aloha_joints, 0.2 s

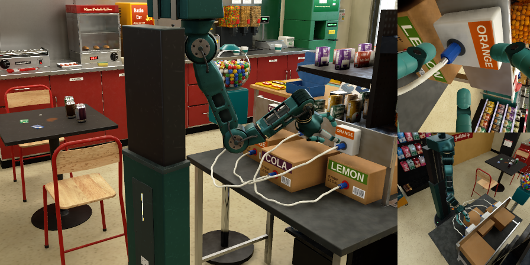R joints 43 15 114 37 -109 23, 516 -252 252, 83 -28 -48, 12 -75 65, 68, tips 0 -43 153, 36 21 153, -36 21 153. Torso joints 755. Base. Camera -854 -1047 739, 63 71 -31, 75 -66 0
[0.758, 0.268, 1.992, 0.654, -1.907, 0.395, 0.46, 0.000, -0.043, 0.153, 0.036, 0.021, 0.153, -0.036, 0.021, 0.153, 0.755, 0.000, 0.000, 0.000]

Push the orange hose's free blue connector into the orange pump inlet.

[0.841, 0.247, 2.088, 0.866, -1.929, 0.582, 0.67, 0.000, -0.058, 0.153, 0.050, 0.029, 0.153, -0.051, 0.029, 0.153, 0.755, 0.000, 0.000, 0.000]
